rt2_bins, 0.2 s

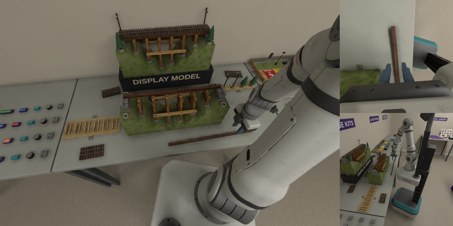R 356 -92 69, 0 1 -100, -94 -35 0, 28. Base. Head 10 57. Camera -7 162 672, 54 10 -84, 17 -98 0

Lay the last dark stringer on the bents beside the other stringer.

0 129 128 106 128 128 128 190 128 128 128 128 128
